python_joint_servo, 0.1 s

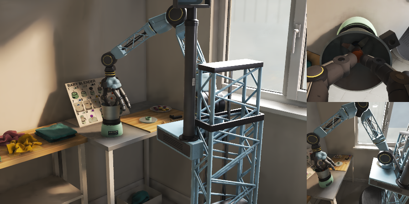R joints 8 30 47 107 -27 55 -165, 599 289 185, 0 -1 -100, -80 -60 1, 4, tips 0 -14 176, 30 100 174, 0 13 178, -30 97 175. Torso joints 441. Base. Camera -1301 1128 776, 83 -49 -27, -51 -86 0
arm.servo_j([0.145, 0.525, 0.829, 1.874, -0.474, 0.957, -2.878])
arm.gripper.move(0.004)
arm.move_thumb(0.000, -0.014, 0.176)
arm.move_index(0.030, 0.100, 0.174)
arm.move_middle(0.000, 0.013, 0.178)
arm.move_ring(-0.030, 0.097, 0.175)
torso.move(0.441)
base.move(0.000, 0.000, 0.000)

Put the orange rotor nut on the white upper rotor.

arm.servo_j([0.139, 0.527, 0.821, 1.875, -0.474, 0.951, -2.861])
arm.gripper.move(0.000)
arm.move_thumb(0.000, -0.009, 0.174)
arm.move_index(0.030, 0.108, 0.168)
arm.move_middle(0.000, 0.005, 0.175)
arm.move_ring(-0.030, 0.109, 0.169)
